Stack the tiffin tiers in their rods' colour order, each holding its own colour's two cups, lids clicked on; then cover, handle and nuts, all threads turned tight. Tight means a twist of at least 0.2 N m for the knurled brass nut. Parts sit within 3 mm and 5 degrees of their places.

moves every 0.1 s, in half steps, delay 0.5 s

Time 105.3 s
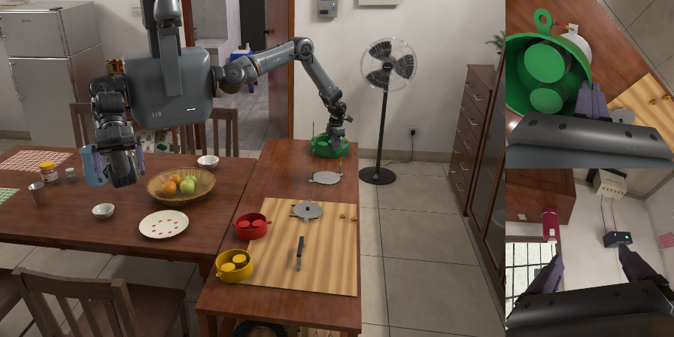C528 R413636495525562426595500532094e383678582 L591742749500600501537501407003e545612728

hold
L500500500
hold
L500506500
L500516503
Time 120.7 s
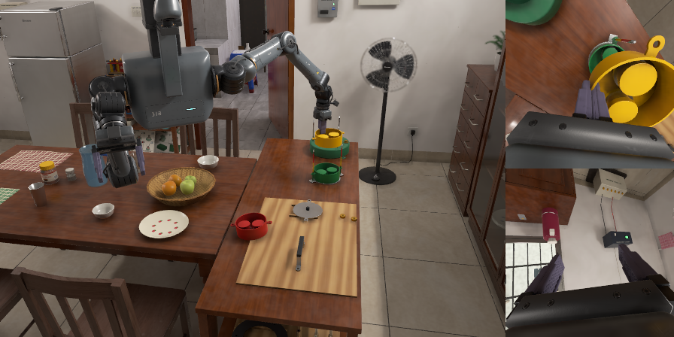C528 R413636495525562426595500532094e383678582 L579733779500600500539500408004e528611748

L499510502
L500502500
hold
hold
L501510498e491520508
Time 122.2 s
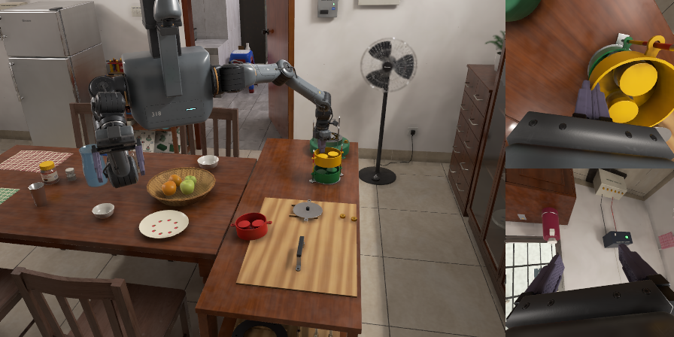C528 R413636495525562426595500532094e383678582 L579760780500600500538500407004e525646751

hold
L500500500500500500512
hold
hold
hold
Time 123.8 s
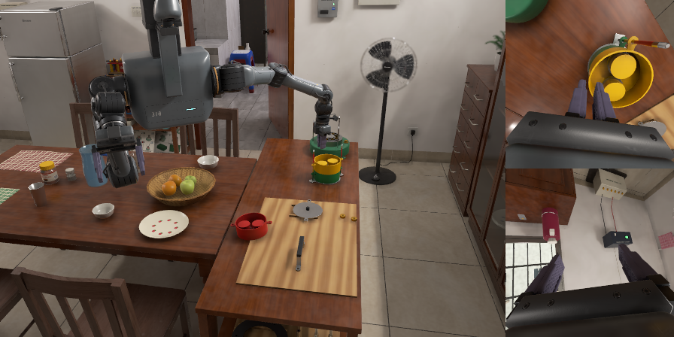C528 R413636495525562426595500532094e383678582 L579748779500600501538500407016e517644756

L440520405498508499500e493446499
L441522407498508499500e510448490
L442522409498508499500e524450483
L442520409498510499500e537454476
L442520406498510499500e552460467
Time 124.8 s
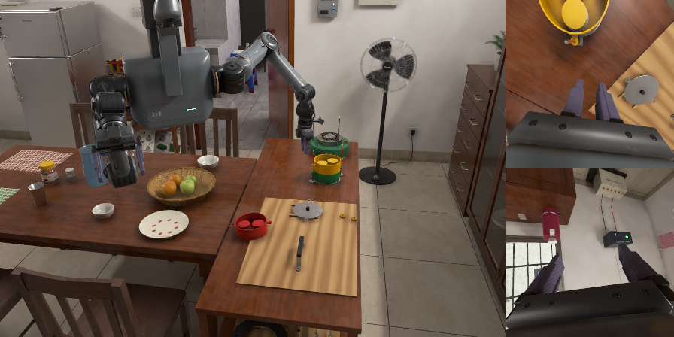C528 R413636495525562426595500532094e383678582 L553740738503600501526500403024e509612761

L442520409500510497500e552546467
L442518409501508498500
L445518408501508498500e584546416
L447518409500510497500e594544383
L444520410498510499500e586552372
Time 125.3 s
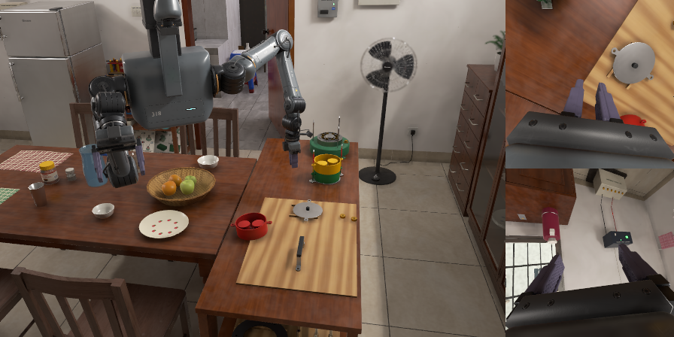C528 R413636495525562426595500532094e383678582 L537745713505600500519499402024e525610750

L438522408500508500500
L441522407501508498500
L443518404500508497500
L442518409500508497500
L444520410501508498500e498572341
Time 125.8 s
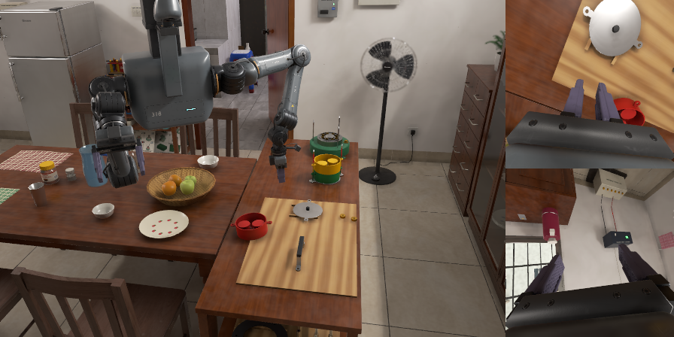C528 R413636495525562426595500532094e383678582 L522750688508600500510499400024e545623731

L442520409501508498500e484562340
L443520407500508497500e467554349
L441520410500508497500e454548364
L444522415501508498500e451540388
L454526426500508500500e451532413
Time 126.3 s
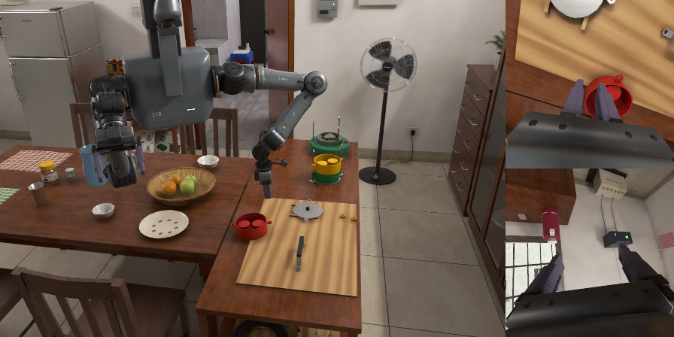C528 R413636495525562426595500532094e383678582 L505756663509600499502499400024e557644693

L470532448500506500500
L487536474
L498530493500500500500
L501514498
L500504500
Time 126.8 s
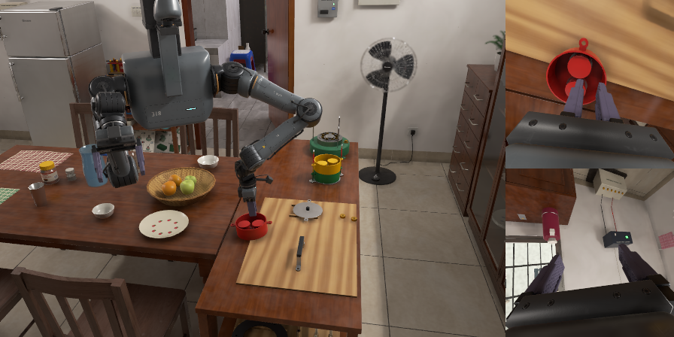C528 R413636495525562426595500532094e383678582 L489762638511599498494499400024e547658655

hold
hold
hold
L501514498
L504530498
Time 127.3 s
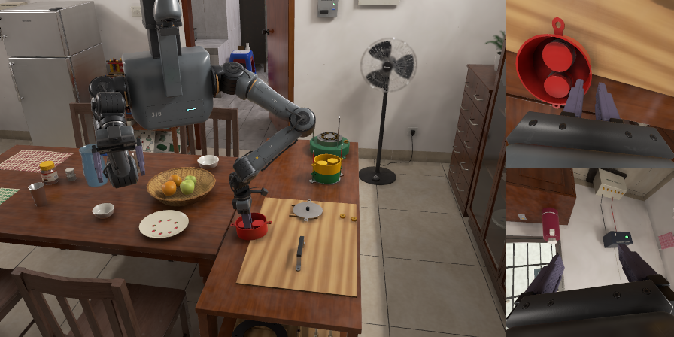C528 R413636495525562426595500532094e383678582 L485769631511599498491499400024e542663648

L503540500
L506542499
L504536501
L503526500500500500476
L501516498
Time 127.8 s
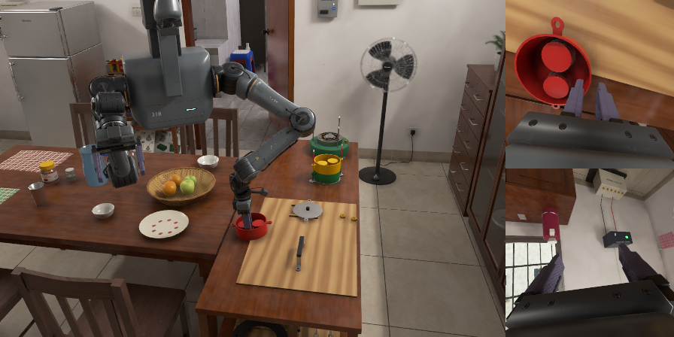C528 R413636495525562426595500532094e383678582 L486770631511599498491499400024e541664648

L501510498
hold
hold
hold
hold
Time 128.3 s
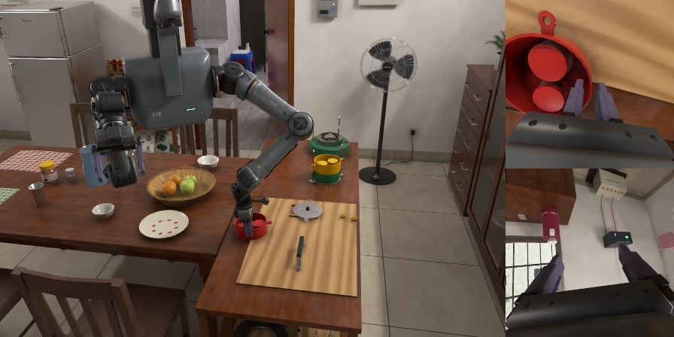C528 R413636495525562426595500532094e383678582 L487780631511599498491499400024e540668649

hold
hold
L498484499
L497464500
L500448500e512474494
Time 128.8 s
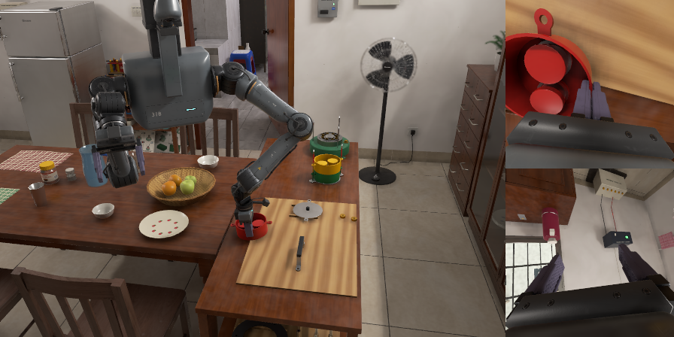C528 R413636495525562426595500532094e383678582 L487782631511599498491499400006e539669649

L502438501
L502446501
L500464500
L500482500
hold
hold
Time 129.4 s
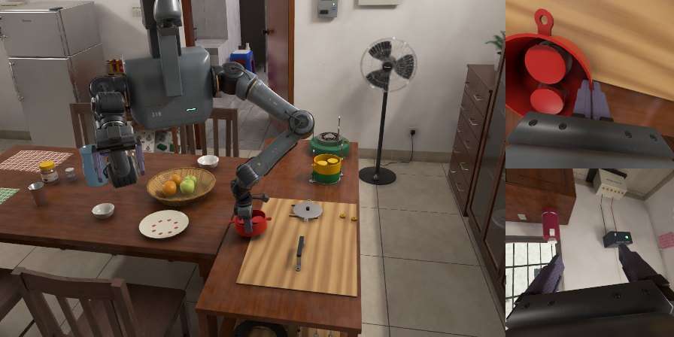C528 R413636495525562426595500532094e383678582 L487775630511599498491498400006e541666649

hold
L500500500 B501502505
B505509519
B509517536
B511522546
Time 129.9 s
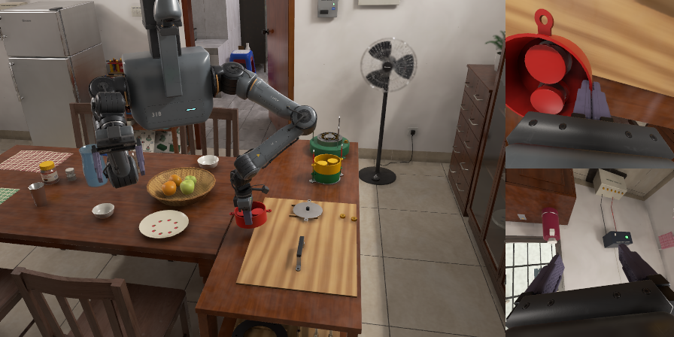C528 R413636495525562426595500532094e383678582 L487766630511599498491499400006e543662649

B510521545
B507515532
hold
hold
hold
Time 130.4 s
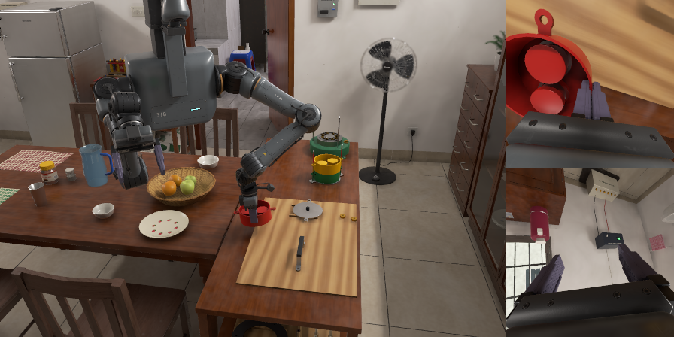C528 R432636495530562428592500539094e392678580 L495767635511599499499499400006e548662655

hold
hold
hold
hold
L503480505
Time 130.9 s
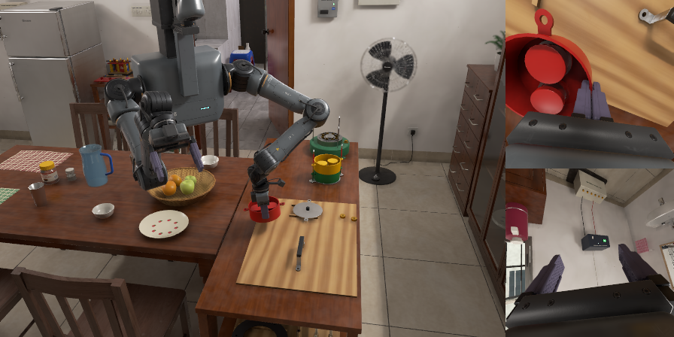C528 R451636496535562430589501545094e408678577 L503767641511599499506499400006e557662668

L509460515
L527458537502496501500
L545468559502494501500
L557472573500494503500
L562470577500494503500
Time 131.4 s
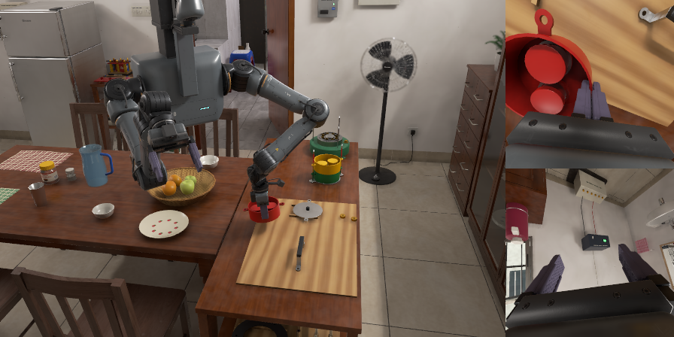C528 R451636496536562430589500546094e408678578 L503766641511599499506499400006e556662667

L563470578500494503500
L563470578500494503500
L563472578500492503500
L563472578502492501500
L563470578502494501500
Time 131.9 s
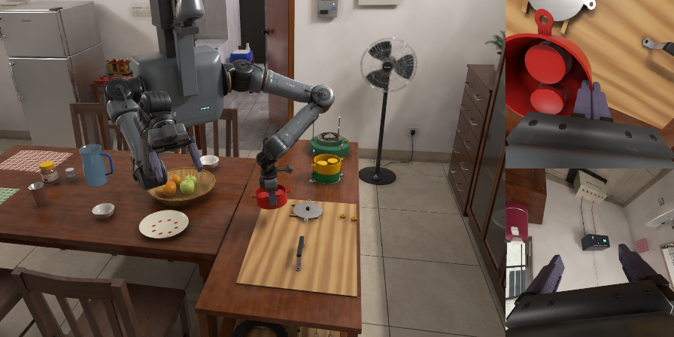C528 R451636496536562430589500546094e408678578 L514756655510600500510499401006e563653685

L563470578500494503500
L565470579500492503500e433448610
L565470579502492501500
L562472577500494503500
L563472578500494503500
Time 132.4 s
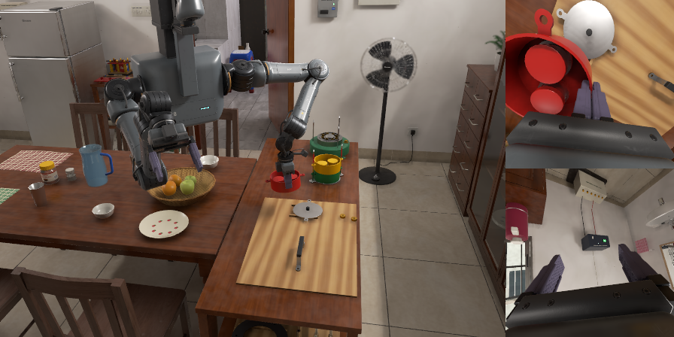C528 R451636496536562430589500546094e408678578 L531749676508600500517499401006e562636723

L565470579502492501500e441466553
L563470578502492501500e447474542
L563470575502494501500
L563470578502494501500
L563470578500492503500
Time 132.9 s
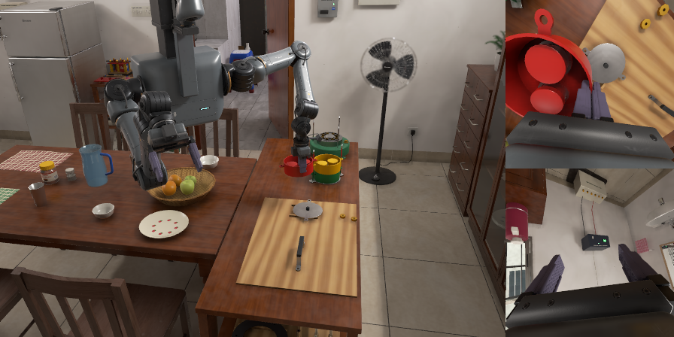C528 R451636496536562430589500546094e408678578 L549741697505600500523499403006e545622751

L563470578500492503500e476484514
L563470578502494501500e487492507
L563470578502494501500e493490502
L563470578502494501500
L562472577500494503500
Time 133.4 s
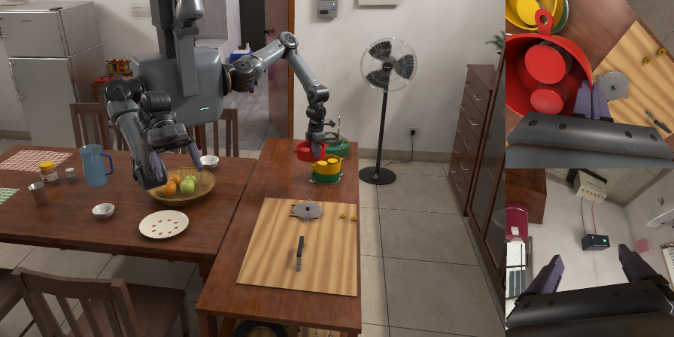C528 R451636496536562430589500546094e408678577 L566733718503600500529499404006e531614761

L553482565500494503500
L542496551502494501500
L525516530
L510528513503500500500
L503520502
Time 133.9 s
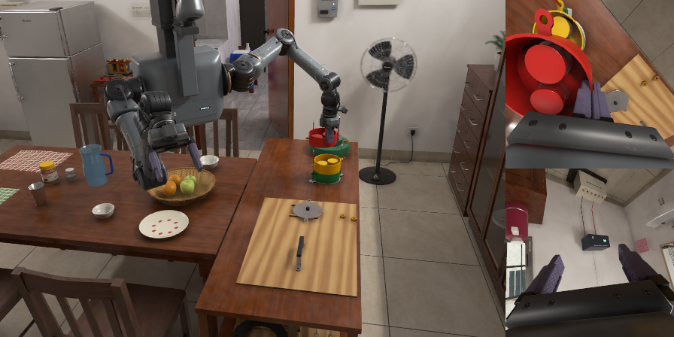C528 R451636496536562430589500546094e408678578 L584725739501600500535499406006e528611763

hold
hold
hold
L500522500502500501500e506516499
L499546502
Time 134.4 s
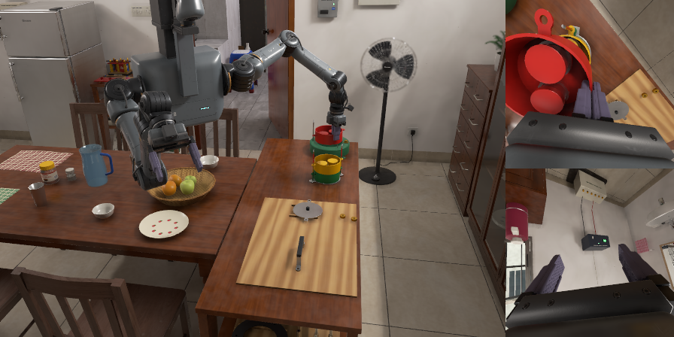C528 R451636496536562430589500546094e408678578 L592727749500600500538500407006e532612760

L498560499503500502500
L499562502
L502552501
L500538503
L500528500
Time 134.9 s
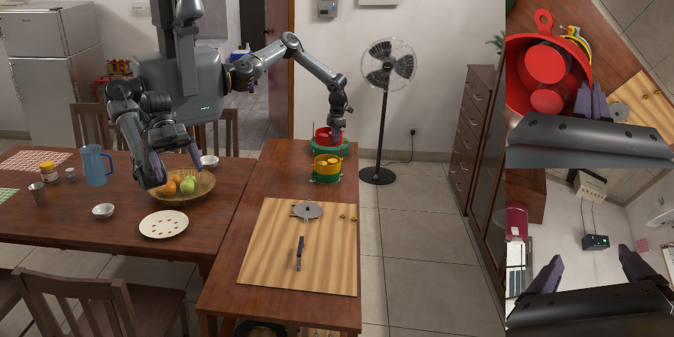C528 R451636496536562430589500546094e408678578 L592731749500600500538500407006e533614760

L500522500502500501500
hold
L500502503
hold
L500498500
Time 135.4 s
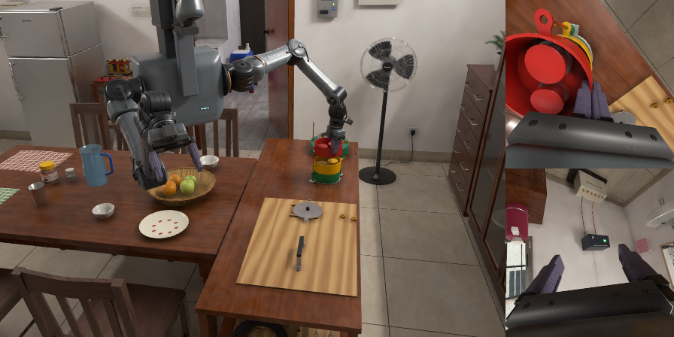C528 R451636496536562430589500546094e408678578 L591745749499600501538501407006e540621756

L500500500
L500508500
L500518500
L500526500
L500530500
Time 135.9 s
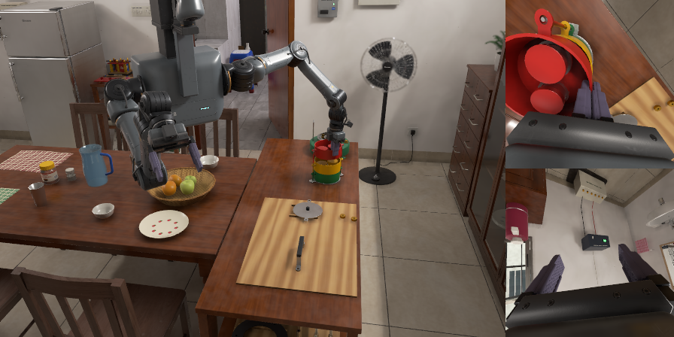C528 R451636496536562430589500546094e408678578 L591748749499600501538501407006e541622754

L501526498e510520490
L500518500
L500508500
hold
hold
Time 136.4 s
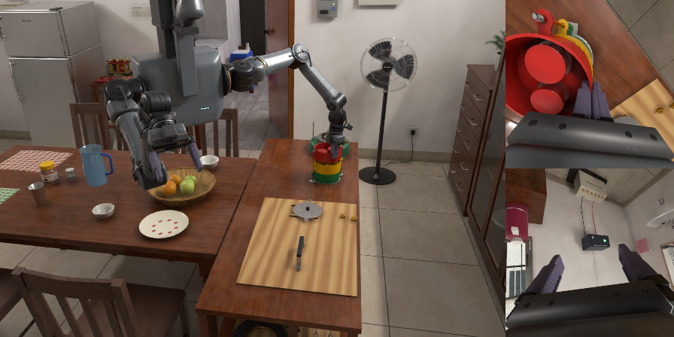C528 R451636496536562430589500546094e408678578 L591752749499600501538501407006e543624753

L500498500
hold
hold
hold
L500500500500500500510
hold
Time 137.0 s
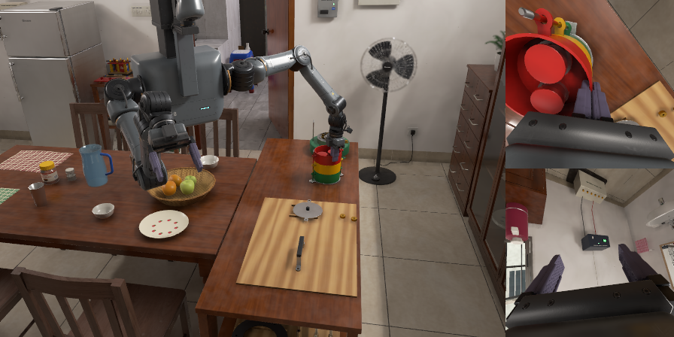C528 R451636496536562430589500546094e408678578 L591755749499600501538502407005e544627751

hold
hold
hold
hold
hold
L500482500
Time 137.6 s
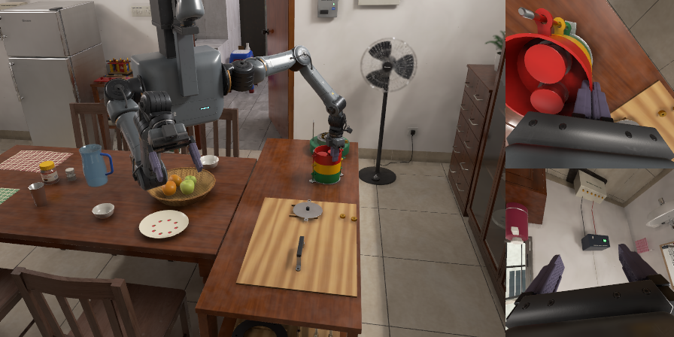C528 R451636496536562430589500546094e408678578 L591755749499600501538501407005e544627752

L500460500500500500518
L500444497
L496442492
L485466473500504500500
L472500452500506500500
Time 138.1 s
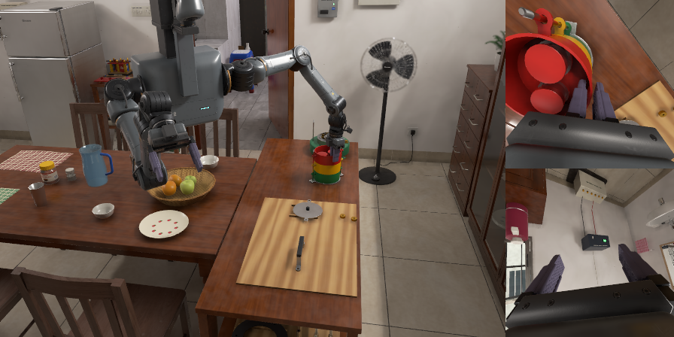C528 R451636496536562430589500546094e408678578 L591755749499600501538502407015e544627751

L460524431500508500500e504512498
L454536420500510500500e511518493
L451540413498512499500e516518487
L451540413497512500500
L450540415499512502500
